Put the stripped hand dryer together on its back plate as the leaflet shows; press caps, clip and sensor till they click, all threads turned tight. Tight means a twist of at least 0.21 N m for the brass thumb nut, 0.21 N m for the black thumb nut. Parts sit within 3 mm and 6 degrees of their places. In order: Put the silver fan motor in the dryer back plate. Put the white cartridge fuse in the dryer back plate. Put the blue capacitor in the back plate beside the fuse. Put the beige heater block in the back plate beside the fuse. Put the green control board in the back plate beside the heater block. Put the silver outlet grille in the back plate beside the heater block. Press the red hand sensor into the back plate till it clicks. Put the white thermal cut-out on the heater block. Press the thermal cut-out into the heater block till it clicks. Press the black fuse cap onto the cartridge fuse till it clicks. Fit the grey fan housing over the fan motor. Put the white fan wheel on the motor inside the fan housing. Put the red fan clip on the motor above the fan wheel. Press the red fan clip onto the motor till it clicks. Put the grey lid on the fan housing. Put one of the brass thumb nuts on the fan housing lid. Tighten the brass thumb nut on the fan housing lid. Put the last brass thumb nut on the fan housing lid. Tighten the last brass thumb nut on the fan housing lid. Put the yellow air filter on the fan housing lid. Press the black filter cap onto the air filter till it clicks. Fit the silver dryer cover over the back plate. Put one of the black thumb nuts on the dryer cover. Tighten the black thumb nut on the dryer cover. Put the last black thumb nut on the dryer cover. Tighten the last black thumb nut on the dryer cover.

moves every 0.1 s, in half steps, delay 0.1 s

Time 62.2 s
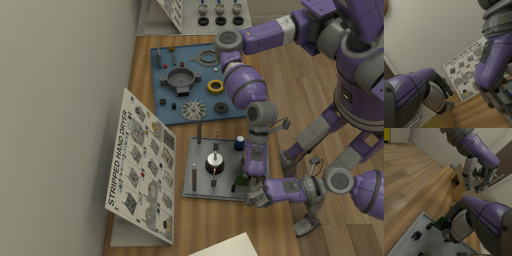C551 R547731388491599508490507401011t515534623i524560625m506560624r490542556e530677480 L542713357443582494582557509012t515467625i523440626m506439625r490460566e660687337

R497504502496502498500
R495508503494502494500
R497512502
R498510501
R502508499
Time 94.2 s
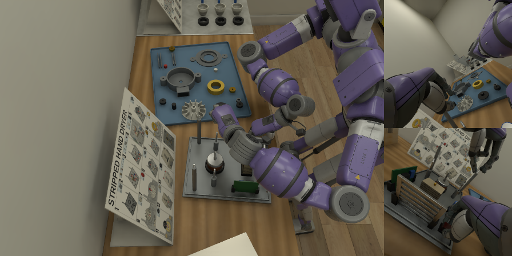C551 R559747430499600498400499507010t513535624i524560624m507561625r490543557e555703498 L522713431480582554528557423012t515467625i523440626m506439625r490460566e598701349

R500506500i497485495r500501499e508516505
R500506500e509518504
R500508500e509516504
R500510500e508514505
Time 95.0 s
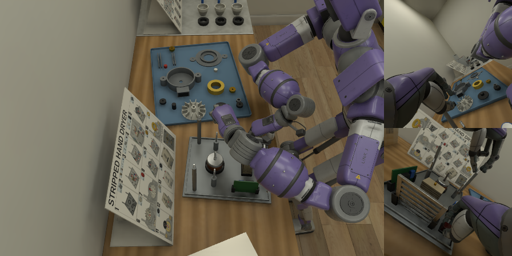C551 R559747430498600498400498507010t513535623i524560625m504560625r490544556e557707499 L523713431480582554528557423012t515467625i523440626m506439625r490460566e598701349

R501518502
R501520502e510520505
Re514526508
R501522502
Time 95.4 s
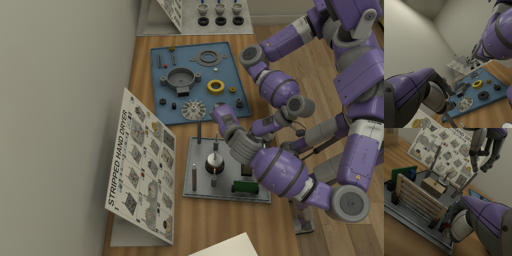C551 R559748430498600498400498507010t513535623i524560625m504560625r490544556e558708499 L523713432480582554528557423012t515467625i523440626m506439625r490460566e598701349

Rt506531485i497486494m501485493
hold
hold
Rt506532484i498485494m499484492
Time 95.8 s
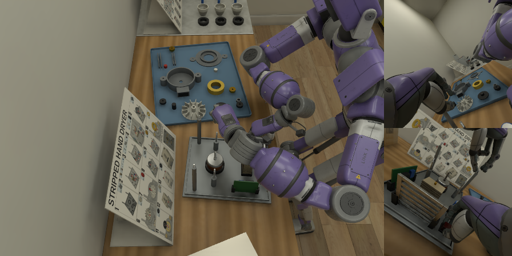C551 R559748430498600498400498507010t513536623i523560624m506560624r490544556e559709499 L523713431480582554528557423012t515467625i523440626m506439625r490460566e598701349

hold
R501516502
R501512502e496494500
R501506502e490484499
R501502502e490482499
R500498500e492484498
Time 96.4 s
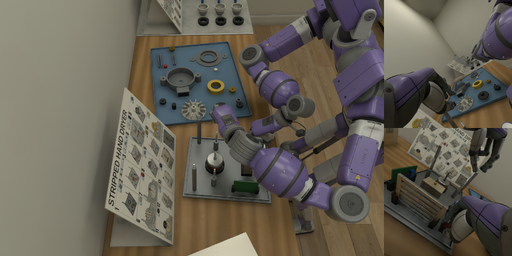C551 R559748430498600498400499507010t513536623i524560624m505560624r490544556e558708499 L522713431480582554528557423012t515467625i523440626m506439625r490460566e598701349

R500494500e492484498
Re492488498
hold
hold
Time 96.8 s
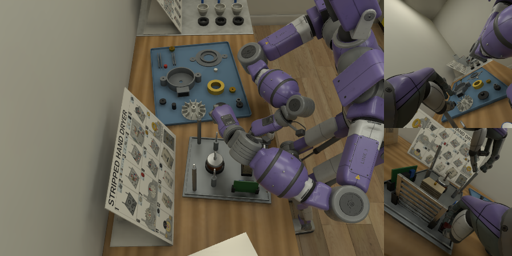C551 R559747430499600498400499507010t513535623i524560624m505560625r490544556e556705499 L522713431480582554528557423012t515467625i523440626m506439625r490460566e598701349

hold
Rt504525490i498488496m500487495
Rt501509498i499496499m500496499
Rt500499500i500501500m500501500
Ri500501500
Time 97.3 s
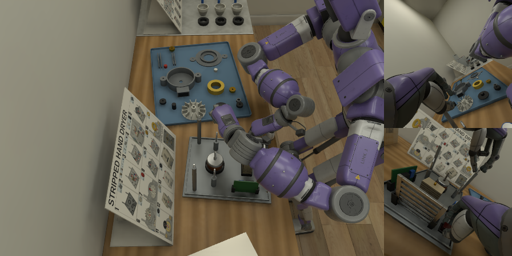C551 R559747430499600498400499507012t513534624i524561625m506561625r490544556e556705499 L522713431480582554528557423012t515467625i523440626m506439625r490460566e598701349

Rt500499499i500502499m500502499
Rt500499499i500502499m500502499
Rt500497500i500503500m500503500
Rt500498500i500502500m500502500
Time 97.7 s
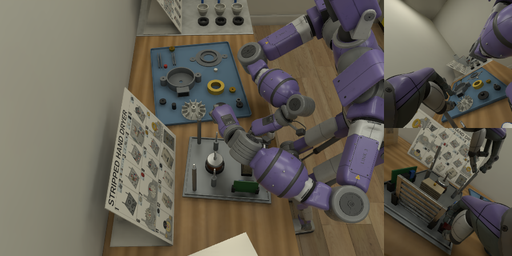C551 R559747430499600498400499507016t513532623i524563624m505564624r490544556e556704499 L522713431480582554528557423012t515467625i523440626m506439625r490460566e598701349

R500496500t501497500i500500501r500499503 L499498498
R500472500t501497501i500500501r500497506e481460493 L501484490
R497448507t502497501i500501501r500497507e468428494 L500466478
R480442539500494500500m501501501r500498506e458410538 L500444462
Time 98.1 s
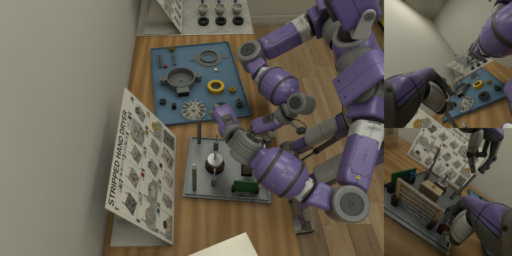C551 R559743430498600498400499507022t514529624i524565625m506565625r490541560e555702498 L523711430480582554528557423012t515467625i523440626m506439625r490460566e598701349

R458456579502488499500r500500504e460406594 L498432452
R440470611502482499500i500501500e474418642 L497432443
R434484624501480497500e498438669 L498440437
R433492630501480497500r500500501e525452681 L499458442
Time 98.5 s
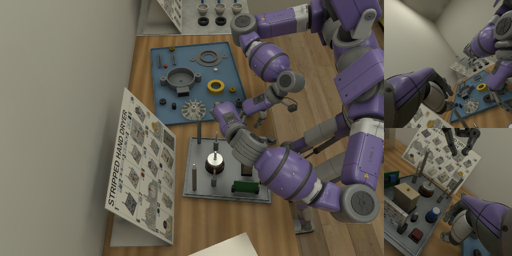C551 R550735447499600498400499497024t515527624i524566625m506566626r490541565e547684514 L522698420480582554528557423012t515467625i523440626m506439625r490460566e599694346

R434492632500480500500t500499500i500501500m500501500 L500472455
R439492631500480500500 L498488475
R444494635502478499500e595464660
R450492638503478501500e610466643
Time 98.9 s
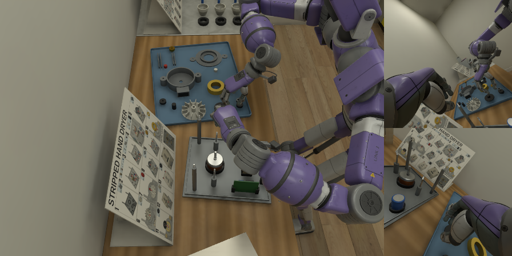C551 R537734474500600498402500483025t515527624i524567625m506567626r490540566e556676550 L522693412480582554528557423012t515467625i523440626m506439625r490460566e601690344

R459494640500478500500t500499500e623472623
R467496642500478500500e630478605
R475496644500478500500i500501500m500501500e632482585
R482496647503478501500e626490564
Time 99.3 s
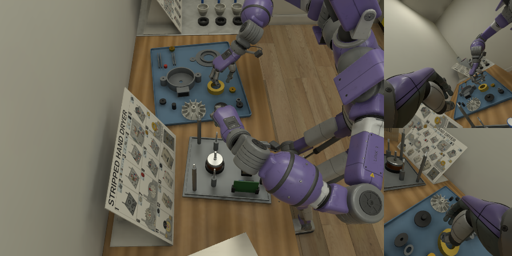C551 R529732502500600499406500467026t515526624i524567625m506567626r490540566e580669576 L522693412480582554528557423012t515467625i523440626m506439625r490460566e601691344

R488498645503478501500e615494548
R488502642502478499500
R490510627500478500500
R493530583 L500500500
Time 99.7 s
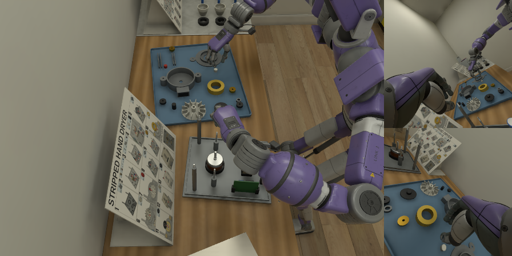C551 R526732531500600500412500453027t515526624i524568626m507568626r490540566e604668587 L522693412480582554528557423012t515467625i523440626m506439625r490460566e601690344

R496548535
R499538506502498499500
R500516500
hold
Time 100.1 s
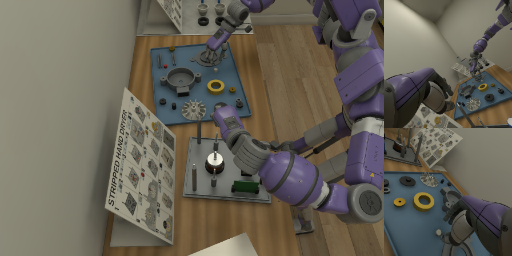C551 R526739539500600500414500449027t515526624i524568626m507568626r490540566e608669588 L522693412480582554528557423012t515467625i523440626m506439625r490460566e601690344

hold
hold
hold
R502516499
R502532499
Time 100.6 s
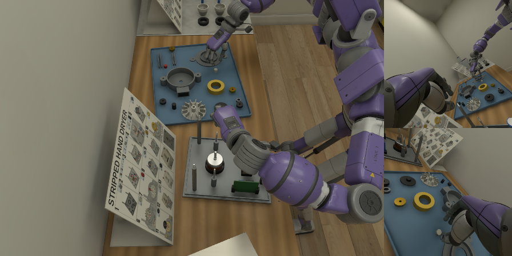C551 R526739539500600500414500449027t515526624i524568626m507568626r490540566e608669588 L522693412480582554528557423012t515467625i523440626m506439625r490460566e601690344

R502540499501500502500
R500538500
R501536502
R501532502
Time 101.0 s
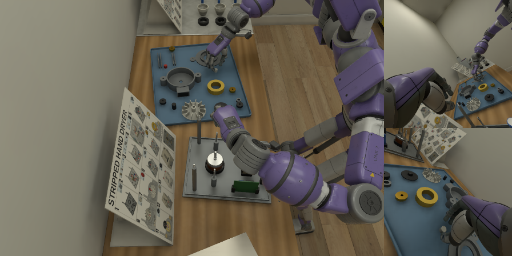C551 R526747539500600501414500449027t515526624i524568626m507568626r490540566e606671587 L522693412480582554528557423012t515467625i523440626m506439625r490460566e601690344

R500520500
hold
hold
Rt500502500i500497500m500496500
Rt500508500i500491500m500491500
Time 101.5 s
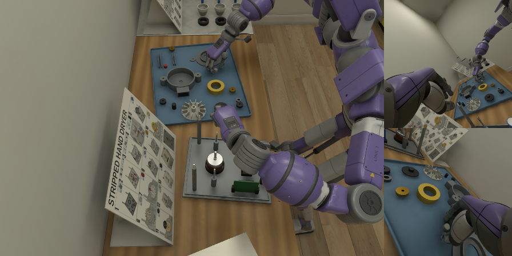C551 R526751539500600500414500449027t515526624i524568626m507568626r490540566e605672587 L522693412480582554528557423012t515467625i523440626m506439625r490460566e601690344

Rt500504500i500496500m500497500
Rt501506499i499497499m500497499r500500499
Rt500501500i500497499m500497499r500499500
Rt500503500i500495500m500495500
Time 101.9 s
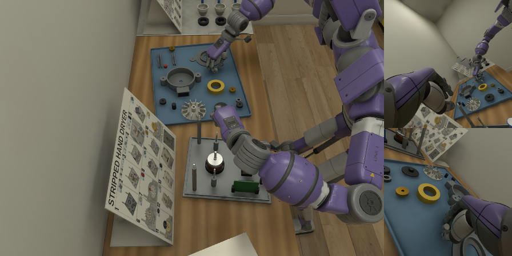C551 R526751539500600500414500449016t515532624i524562625m507563625r490540566e605672587 L522693412480582554528557423012t515467625i523440626m506439625r490460566e601690344

Ri500497500m500496500r500500501
Rt500501500i500497500m500499500
Rt500503499i500500499m500499499r500501500
Rt501508498i499498499m499497498r500500497
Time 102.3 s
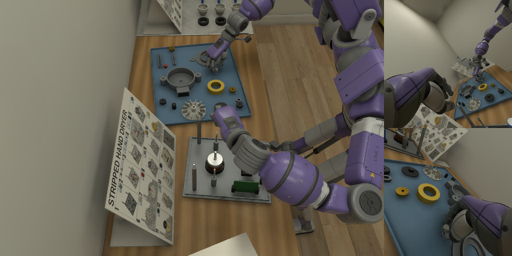C551 R526750539500600500414500449011t515533624i524558625m507559626r490540566e605672587 L522693412480582554528557423012t515467625i523440626m506439625r490460566e601690344

Rt501511497i499497499m499495498
Ri499496499r500500497
Ri499494498m500494498r500500497
Rr500500497
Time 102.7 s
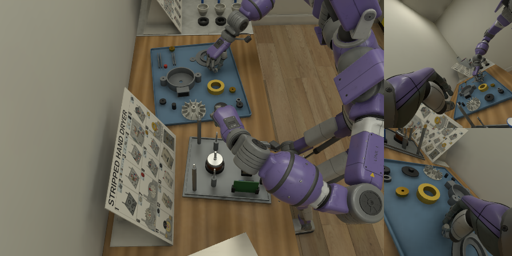C551 R526751539500600501414500449009t515535624i524559625m506559625r490540564e605672587 L522693412480582554528557423012t515467625i523440626m506439625r490460566e601690344

Rt500509497r500500497
R500496500r500501497
R501476497
R501452490i499495499r500501497
